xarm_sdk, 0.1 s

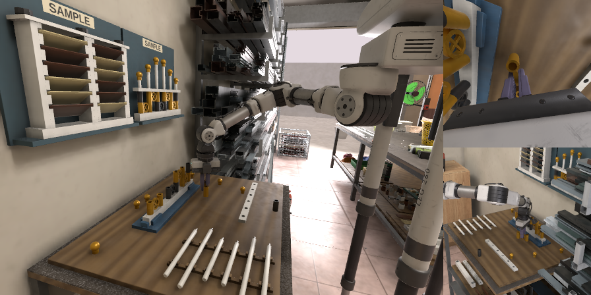R 726 -114 66, 0 0 -100, -87 -49 0, 8. Base. Camera 448 700 447, 24 -94 -24, -96 -26 4
arm.set_servo_cartesian([725.8, -113.6, 65.8, -179.8, 0.1, -60.5])
arm.set_gripper_position(58)
base.move(0.0, 0.0, 0.0)

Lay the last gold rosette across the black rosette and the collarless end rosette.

arm.set_servo_cartesian([745.2, -86.9, 100.9, -180.1, 0.0, -65.9])
arm.set_gripper_position(3)
base.move(0.1, 0.0, 0.0)
